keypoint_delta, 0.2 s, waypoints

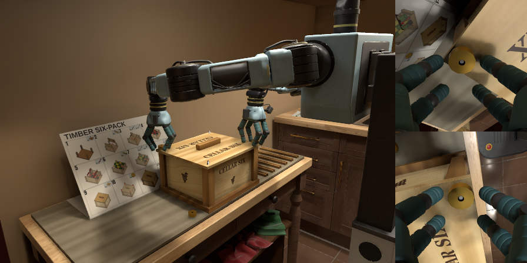R 196 337 1045, -6 100 -4, 56 0 -83, 36, tips 19 -26 131, 19 27 131, -19 27 131, -19 -27 131. L -148 336 1007, -1 100 -8, 99 0 -14, 37, tips 19 27 131, 19 -26 131, -19 -22 129, -19 21 129. Base. Camera 533, -1 27 96, 100 3 0

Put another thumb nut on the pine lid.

R500487499498499499498499499t500500500i500500500m500500500r500500500 L500487501496500500505500498t500499500i500500500m500496501r500505501
